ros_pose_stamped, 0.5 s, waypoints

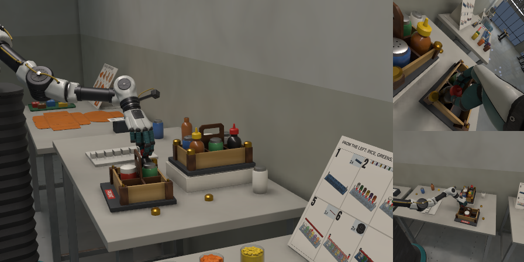R 326 -799 977, 1 -2 -100, -9 -100 2, 23, tips 15 27 124, 24 64 126, 6 64 125, -9 40 62, -19 36 58. Base. Camera -455 -2311 1431, 53 82 -23, 83 -55 -2
pose: {position: {x: 0.3260, y: -0.7993, z: 0.9771}, orientation: {x: 0.999, y: -0.044, z: 0.003, w: 0.008}}
gripper: {position: 0.0227}
thumb: {thumb_x: 0.0148, thumb_y: 0.0265, thumb_z: 0.1242}
index: {index_x: 0.0239, index_y: 0.0640, index_z: 0.1255}
middle: {middle_x: 0.0061, middle_y: 0.0644, middle_z: 0.1246}
ring: {ring_x: -0.0094, ring_y: 0.0405, ring_z: 0.0619}
little: {little_x: -0.0193, little_y: 0.0360, little_z: 0.0582}
base: {forward: 0.0000, left: 0.0000, turn_left: 0.000}

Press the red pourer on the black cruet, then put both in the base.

pose: {position: {x: 0.3259, y: -0.7993, z: 0.9765}, orientation: {x: 0.999, y: -0.044, z: 0.003, w: 0.008}}
gripper: {position: 0.0331}
thumb: {thumb_x: 0.0148, thumb_y: 0.0199, thumb_z: 0.1245}
index: {index_x: 0.0241, index_y: 0.0717, index_z: 0.1258}
middle: {middle_x: 0.0061, middle_y: 0.0710, middle_z: 0.1250}
ring: {ring_x: -0.0096, ring_y: 0.0406, ring_z: 0.0616}
little: {little_x: -0.0187, little_y: 0.0360, little_z: 0.0584}
base: {forward: 0.0000, left: 0.0003, turn_left: 0.000}
